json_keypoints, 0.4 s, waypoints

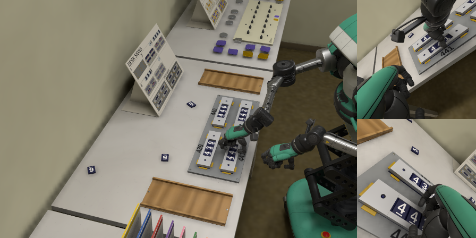R 583 151 809, 0 0 -100, 97 -24 0, 25, tips 17 19 107, 16 74 108, 6 43 74, -10 40 66, -21 39 60. L 433 321 891, 0 -1 -100, -97 24 0, 30, tips 16 -16 107, 16 -78 108, 6 -43 74, -10 -40 66, -21 -39 60. Base. Camera 755 1489 2023, 3 -79 -62, -100 -4 0
{"right": {"points": [583.3, 151.2, 929.3, 561.2, 156.3, 809.3, 604.4, 145.4, 809.2], "thumb": [16.7, 19.3, 106.5], "index": [16.3, 74.4, 107.9], "middle": [6.4, 43.3, 74.2], "ring": [-9.8, 40.1, 65.8], "little": [-21.3, 39.3, 59.7]}, "left": {"points": [433.5, 322.0, 1011.2, 409.3, 326.7, 891.2, 457.7, 314.8, 891.3], "thumb": [15.8, -15.9, 106.9], "index": [16.1, -77.9, 107.7], "middle": [6.5, -43.4, 73.9], "ring": [-9.5, -39.9, 65.7], "little": [-21.4, -38.7, 59.7]}, "base": [0.0, 0.0, 0.000]}

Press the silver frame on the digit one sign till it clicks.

{"right": {"points": [583.7, 151.3, 957.0, 551.6, 158.9, 837.1, 614.7, 143.1, 836.9], "thumb": [16.1, 5.2, 123.2], "index": [14.8, 89.1, 124.5], "middle": [6.4, 43.3, 74.3], "ring": [-9.8, 40.1, 65.6], "little": [-20.7, 39.1, 60.1]}, "left": {"points": [433.6, 321.8, 1010.9, 409.2, 326.6, 890.9, 457.7, 314.6, 891.0], "thumb": [15.8, -15.1, 107.1], "index": [16.0, -78.1, 107.7], "middle": [6.5, -43.9, 73.6], "ring": [-9.6, -40.4, 65.4], "little": [-20.8, -38.8, 59.0]}}
